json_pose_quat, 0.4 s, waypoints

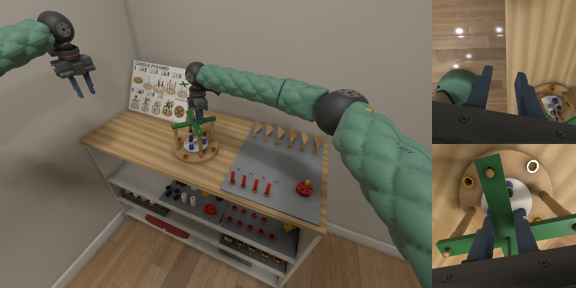R 856 239 159, 0 0 -100, -85 -53 0, 26. L 715 630 321, 0 0 -100, 88 -47 0, 31. Base. Head 11 40. Camera 147 25 644, 75 15 -65, 19 -98 0
{"right": {"position": [0.856, 0.239, 0.159], "rotation": [0.001, 0.875, -0.484, 0.000], "gripper": 0.026}, "left": {"position": [0.715, 0.630, 0.321], "rotation": [0.001, 0.857, 0.516, -0.001], "gripper": 0.031}, "base": [0.000, 0.000, 0.000], "head": [0.196, 0.695]}

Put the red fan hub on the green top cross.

{"right": {"position": [0.856, 0.239, 0.167], "gripper": 0.040}}
